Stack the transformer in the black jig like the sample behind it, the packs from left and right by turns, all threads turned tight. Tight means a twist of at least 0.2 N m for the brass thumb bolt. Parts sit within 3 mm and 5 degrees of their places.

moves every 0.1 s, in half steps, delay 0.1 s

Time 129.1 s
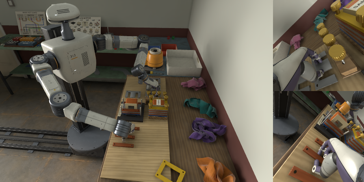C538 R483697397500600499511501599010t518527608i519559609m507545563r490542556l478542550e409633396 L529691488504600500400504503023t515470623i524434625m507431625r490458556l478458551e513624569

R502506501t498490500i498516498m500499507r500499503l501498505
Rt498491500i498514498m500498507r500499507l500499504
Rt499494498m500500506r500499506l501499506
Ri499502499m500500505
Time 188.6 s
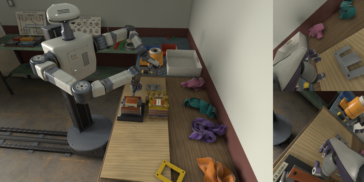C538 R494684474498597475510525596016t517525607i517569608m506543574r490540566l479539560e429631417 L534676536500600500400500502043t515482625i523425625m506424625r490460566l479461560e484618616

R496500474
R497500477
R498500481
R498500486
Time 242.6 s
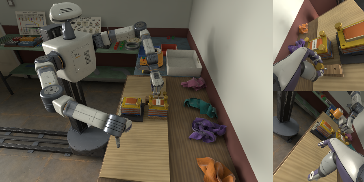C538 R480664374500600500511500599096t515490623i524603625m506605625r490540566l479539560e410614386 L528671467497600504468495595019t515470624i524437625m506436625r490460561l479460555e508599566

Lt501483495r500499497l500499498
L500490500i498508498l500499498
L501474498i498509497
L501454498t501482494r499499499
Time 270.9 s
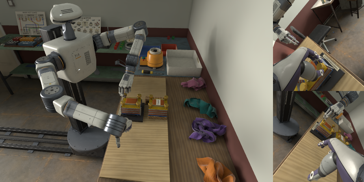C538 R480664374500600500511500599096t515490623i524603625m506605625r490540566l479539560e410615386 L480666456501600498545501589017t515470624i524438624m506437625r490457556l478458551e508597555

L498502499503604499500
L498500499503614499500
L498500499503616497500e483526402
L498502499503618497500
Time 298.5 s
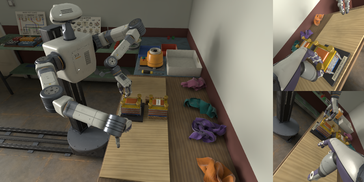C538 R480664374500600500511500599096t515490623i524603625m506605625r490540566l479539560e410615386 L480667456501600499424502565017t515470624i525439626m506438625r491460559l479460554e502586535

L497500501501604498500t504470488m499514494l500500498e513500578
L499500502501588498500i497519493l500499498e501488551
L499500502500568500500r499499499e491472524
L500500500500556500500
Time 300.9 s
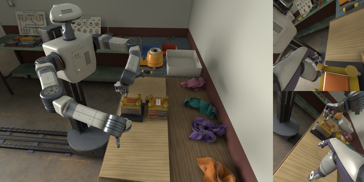C538 R480664374500600500511500599096t515490623i524603625m506605625r490540566l479539560e410615386 L480667456500600499547499412017t516471624i525439626m506439625r490457556l478459551e497611512

L500500500499418497500t500501500i500499500m500499500
Re499500502 L500500500498390499500t500503500i500497500m500498500e537512568
L502500501497384501500t500504500i500496500m500496500
Re502500501 L502500501497386501500t500508500i500489499m500491500r500501504l500500502e538504594
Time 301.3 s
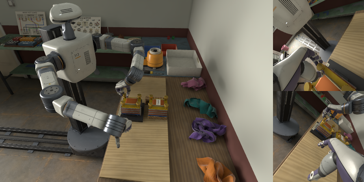C538 R480664374500600500511500599096t515490623i524603625m506605625r490540566l479539560e410615386 L480666456502600499592498460023t515474624i525436626m506436625r490457556l478459551e503614523

L502500501497382503500t500507500i499490499l500501503
L502500501497382503500t500503500i499494499m500495500r500502507l501502506e531492611
L502500501497384501500t500499500i499499500
L499500502497388501500r500500504l500500503e513466592
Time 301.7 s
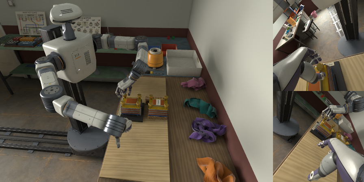C538 R480664374500600500511500599096t515490623i524603625m506605625r490540566l479539560e410615386 L480666456501600499595499532037t515480624i524427625m506429625r490459561l479460555e508615539

L499500502497396501500i500501500r500500502l500500502
L500500500497404501500r500500502l500500502e498442556
L500500500497420501500
L499500502497430501500
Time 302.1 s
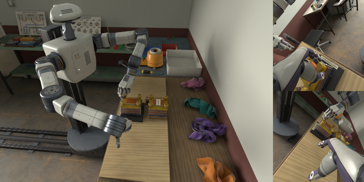C538 R480664374500600500511500599096t515490623i524603625m506605625r490540566l479539560e410615386 L480667456502600499551500586035t515478625i524428625m506429625r490459565l479461558e510606554

L499500502497432501500r500501501l500500501
L497500501499434502500e494470499
L498500499499432502500e503516497
L501500498499432502500e509544491
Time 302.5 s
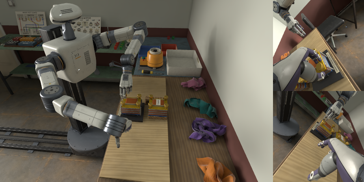C538 R480664374500600500511500599096t515490623i524603625m506605625r490540566l479539560e410615386 L480667457502600499500501600035t515478625i524428625m506429625r490460566l478461560e508597556

L503500499499422502500
L501500498497408501500
L499500497497396501500
L499500497497388501500e483498398
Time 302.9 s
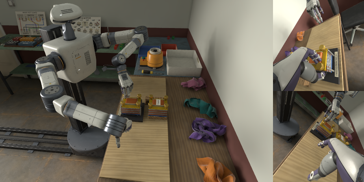C538 R480664374500600500511500599096t515490623i524603625m506605625r490540566l479539560e410615386 L480667456501600498449502586035t515478625i524428625m506429625r490460566l478461560e509602551

L501500498499384502500
L501500498500384500500
L500500500501382503500e459492391
L499502502501382503500e447456399
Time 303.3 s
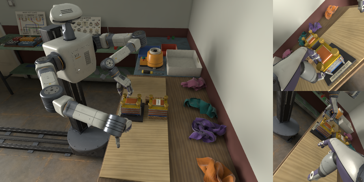C538 R480664374500600500511500599096t515490623i524603625m506605625r490540566l479539560e410615386 L480667456501600497401501512035t515478625i524428625m506429625r490460566l478461560e503603526

L499500502501382503500e440436411
L498500499501384503500e438438423
L500498500502402501500t500495500i500505500m500505500e456468447
L500498500500444500500
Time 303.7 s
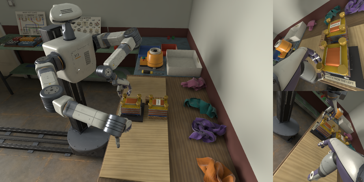C538 R480664374500600500511500599096t515490623i524603625m506605625r490540566l479539560e410615386 L480667456502600498417500444035t515478625i524428625m506429625r490460566l478461560e494593513

L502500501499478502500t500495500
Lt500495500i500505500m500505500
Lt500495500i500505500m500505500
Lt499500500i500505500m500505500
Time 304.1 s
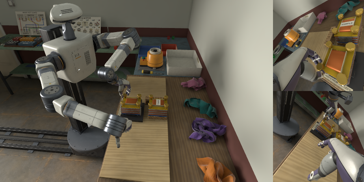C538 R480664374500600500511500599096t515490623i524603625m506605625r490540566l479539560e410615386 L480666456501600498428500431023t515473625i524435625m506435625r490460566l478461560e492593510

Lm500500499
L500500500501516498500t501488496i499505498m500505497r500500499l501500499
L498502499501552498500t502475492i498510497m500510496r500500497l501500497
L498500499501580498500t503467487i498514495m499514494e512474532
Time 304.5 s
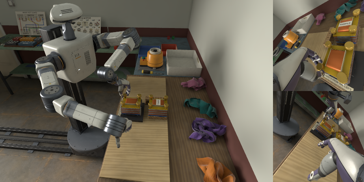C538 R480664374500600500511500599096t515490623i524603625m506605625r490540566l479539560e410615386 L480667456502600498422500437020t515471624i524437625m506437624r490460565l479461559e492592510

L500498500501590498500t503470488i498514495r500500497
L502500501503594499500i498515494m499515494r500500497l500500498
L502500501503592499500l500500498e525478562
L502500501501594498500r500500497l500500498
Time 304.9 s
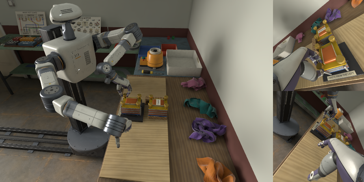C538 R480664374500600500511500599096t515490623i524603625m506605625r490540566l479539560e410615386 L480667456501600499400502505017t516469624i524438625m505438625r490460561l479460556e497587521

L500500500501592498500r500500497l500499498
L500500500501592498500e529496581
L500500500501592498500t502471488r500499498l500499498
L500500500501594498500e523502585
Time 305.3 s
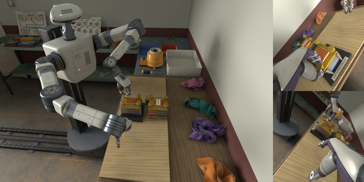C538 R480664374500600500511500599096t515490623i524603625m506605625r490540566l479539560e410615386 L480667456502600498420502559017t516469624i525438625m505437625r491460559l479460554e501586533

L500500500500592500500
L500500500500590500500i497515495r499499499l500499498
L498500499500580500500e499486541
L498500499503574499500e486462516
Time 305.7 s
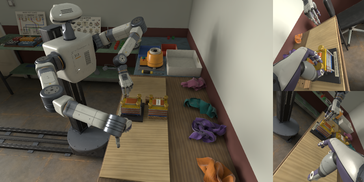C538 R480664374500600500511500599096t515490623i524603625m506605625r490540566l479539560e410615386 L480667457501600498471502596017t516469624i525437625m505437625r490459557l478459552e505586549

L498500499501566498500t501471488r500499499
L498500499500558500500e493484501
L501500498500552500500
L499500497501552498500
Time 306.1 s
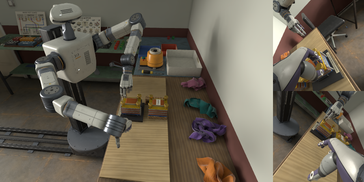C538 R480664374500600500511500599096t515490623i524603625m506605625r490540566l479539560e410615386 L480667456501600499515501599017t516469624i524438625m505437625r490458556l478458551e503581552

L498500499501560498500
L498500499500568500500e527590504
L498500499500576500500
L498500499501586498500
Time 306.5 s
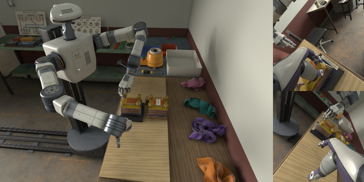C538 R480664374500600500511500599096t515490623i524603625m506605625r490540566l479539560e410615386 L480667456501600498555501583017t516469624i524438625m505438625r490458556l478458551e508596554

L498500499501592498500e502556442
L498500499503594499500
L498500499503596497500
L498500499502596496500e482516415
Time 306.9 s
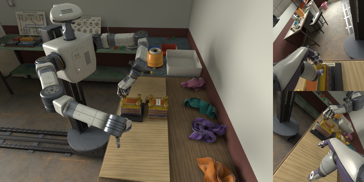C538 R480664374500600500511500599096t515490623i524603625m506605625r490540566l479539560e410615386 L480667456501600498594500534017t516469624i524438625m505438625r490458556l478458551e509608544

L498500499502596496500
L498500499503596497500e470500416
L497500501503596497500
L497500501503596497500e465494427
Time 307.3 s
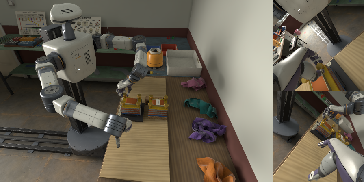C538 R480664374500600500511500599096t515490623i524603625m506605625r490540566l479539560e410615386 L480667456500600498595499468017t516470624i524438625m505438625r490458556l478458551e505611527

L497500501502594496500
L497500501502596495500e464476440
L497500501502576495500
L499500502503540497500t499470488m500512494r500499499
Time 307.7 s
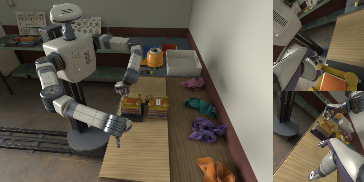C538 R480664374500600500511500599096t515490623i524603625m506605625r490540566l479539560e410615386 L480667456501600498555498417017t517470624i524438625m505438625r490458556l478458551e498609514

Le499518497
L500500500501488498500t498480493i498510496m500508496r500499500e505530502
L499500502499446497500t499495499i499502499m500502499r500501500
L499500502498406499500t501502500i500498500m500499500
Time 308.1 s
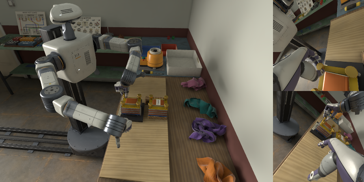C538 R480664374500600500511500599096t515490623i524603625m506605625r490540566l479539560e410615386 L480667456501600498560498420018t516470624i524437625m506438625r490457556l478458551e498612514

Re498500499 L499500502499388502500t501503500i500496500m500497500r500501500e537514572
L500500500499384502500t501506499i500493500m500494500r500500501l500500501
L502500501499384502500t500507499i500492500m500492500r500502503l500501504e537500596
L501498503499382502500t499505500i500495501r500501506l500501503
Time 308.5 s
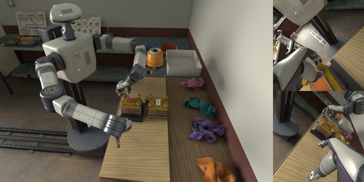C538 R480664374500600500511500599096t515490623i524603625m506605625r490540566l479539560e410615386 L480667456502600498598498478028t517475624i524432625m506433625r490458557l478458551e504614525

L501498503498384504500t498502500r500501504l501502505e527486609
L501500503497386503500l500501503
L502500501497390501500t499499500r500499504l500500503e509462586
L500500500497398501500l500500502
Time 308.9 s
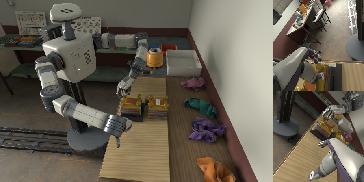C538 R480664374500600500511500599096t515490623i524603625m506605625r490540566l479539560e410614386 L480667456501600499583500556035t515479624i524429626m506429625r490460561l478460556e510611546

L500500500497412501500e494434546
L499500502497428501500r500500502l501500501
L500500500499436502500l501500501
L498500499499438502500r500501501
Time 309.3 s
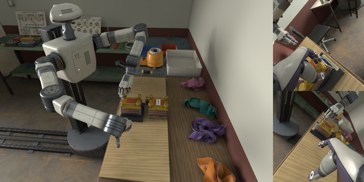C538 R480664374500600500511500599096t515490623i524603625m506605625r490540566l479539560e410615386 L480667456501600498532501595035t515478624i524429626m506429625r490459565l479460558e508596556

L498500499499438502500e493472497
L497500501499438502500l500501501e504518500
L500500500499436502500e512546497
L503500499500428500500
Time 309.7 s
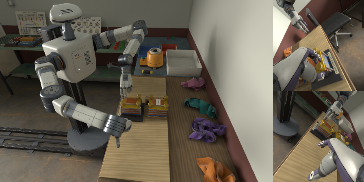C538 R480664374500600500511500599096t515490623i524603625m506605625r490540566l479539560e410615386 L480667457501600498488502599035t515478624i524429626m506429625r490460566l479461559e508596555

L503500499498414499500
L499498497497402501500
L499498497497390501500e486500406
L501500498499386502500
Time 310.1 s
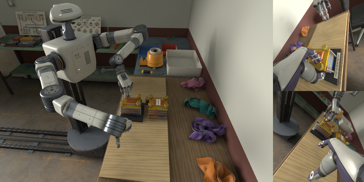C538 R480664374500600500511500599096t515490623i524603625m506605625r490540566l479539560e410614386 L480667456501600498436502577035t515478624i524429626m506429625r490460566l479461559e508599548

L501500498499384502500e466500386
L500502500501382503500
L498500499502384501500e457496401
L497502501501384503500e449468413
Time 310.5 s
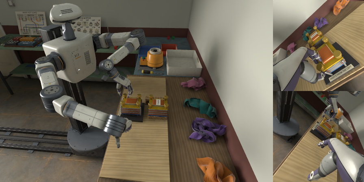C538 R480664374500600500511500599096t515490623i524603625m506605625r490540566l479539560e410615386 L480667456501600497400501506035t515478624i524429626m506429625r490460566l479461559e503599527

L500500500501384503500e439442422
L500498500501394503500t500496500i499507499m501504500e450460440
L498498499500432500500
L500500500500472500500t500496500i500507499
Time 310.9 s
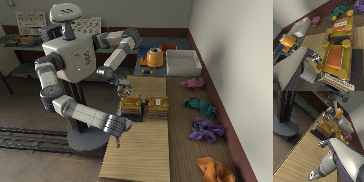C538 R479664374500600500511500599096t515490623i524603625m506605625r490540566l479539560e410614386 L480667456502600498424500435031t515477624i524432626m506431625r490460566l479461559e493592511

Lt500496500i500502500m500504500
Li500499500m500504500
Lt499497500
Lt499501500m500504500
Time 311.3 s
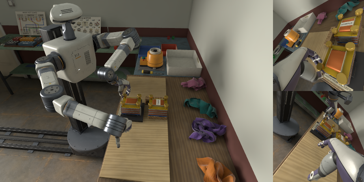C538 R480664374500600500511500599096t515490623i524603625m506605625r490540566l479539560e410615386 L480666456502600498428500431023t516473624i524434625m507435625r490460566l479461559e492592510

L500502500500510500500t500494498i500504499m500503499
L500502500500544500500t501487497i499507499m499506498r500500497l500500498
L500500500501576498500i499507498l501500497
L500500500501592498500t501486496i499506498m500506497e516472542
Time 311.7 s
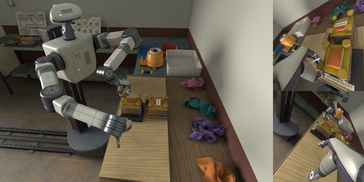C538 R480664374500600500511500599096t515490623i524603625m506605625r490540566l479539560e410615386 L480667456502600498411501454019t517470624i523436625m506437625r490460564l479461558e493591513

L502500501501592498500t499484495i499508498m500508497r500500497l501499497
L502500501501594498500t499482493i499510497
L500500500501592498500t499481493m500509496r500500497l500500498e527482567
L501500498501592498500t498482494m500508497r500500497l500500498
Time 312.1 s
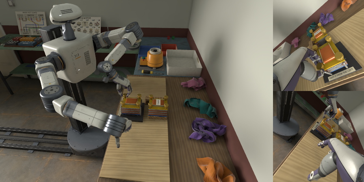C538 R480664374500600500511500599096t515490623i524603625m506605625r490540566l479539560e410615386 L480667456502600498402502519018t517469623i524436625m506437624r491460561l479460555e498586525

L501500498501592498500l500500498
L500498500501594498500t498481494r500499497l500499498e527500585
L500500500501586498500l500499498
L501500498501564498500t498478492i498511496m500510495
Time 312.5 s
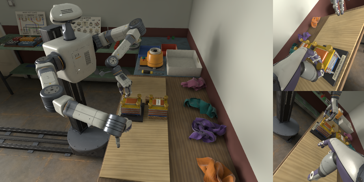C538 R480664374500600500511500599096t515490623i524603625m506605625r490540566l479539560e410615386 L480667456502600498433503574018t517470624i524437625m506437625r491459558l479460552e503586541

L499500497500542500500t498475491i498512496m500511495r499499499l500499499
L499500497500532500500t498474489i498514495r499499499l500499499
L499498497500530500500m500511495e503498523
L498498499500532500500r500499499
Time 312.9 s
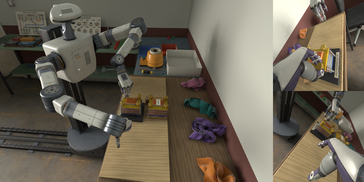C538 R480664374500600500511500599096t515490623i524603625m506605625r490540566l479539560e410615386 L480667456502600498452503588017t517469624i524437625m506438624r490458557l478459551e505587546

L499498497500530500500t497474490
L499498497500528500500
L498498499500526500500e497488512
L498500499500524500500
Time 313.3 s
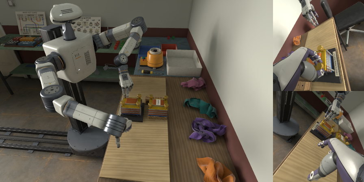C538 R480664374500600500511500599096t515490623i524603625m506605625r490540566l479539560e410615386 L480667456501600498474502596017t517469624i524437625m506438624r490458556l478458551e505586551

L498500499500524500500
L498500499500524500500
L498500499500524500500e490478498
L498500499500524500500t496474489r500499500
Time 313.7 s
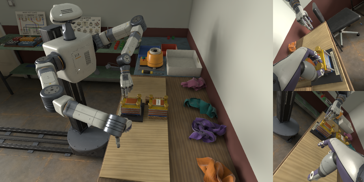C538 R480664374500600500511500599096t515490623i524603625m506605625r490540566l479539560e410615386 L480667456501600498488502599017t518469624i524437625m506438624r490458556l478458551e504585552

L498500499501524498500
L498500499501520498500
L498500499500518500500
L500500500500500500500t495474489
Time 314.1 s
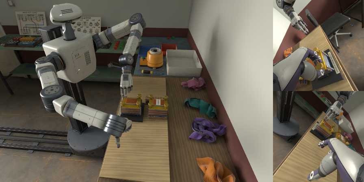C538 R480664374500600500511500599096t515490623i524603625m506605625r490540566l479539560e410615386 L480667456502600498503502600017t518469623i524437625m506438624r490457556l478458551e503581552

hold
hold
Lt494475489
hold
hold
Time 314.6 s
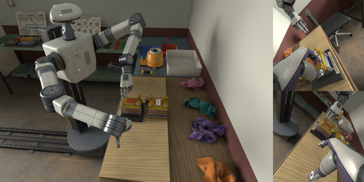C538 R480664374500600500511500599096t515490623i524603625m506605625r490540566l479539560e410615386 L480667456502600498501502600017t517469623i524437625m506438624r490457556l478458551e503581552

L500500500500514500500
L500500500501534498500e506514505
L500500500501546498500e520546518
L500500500500534500500
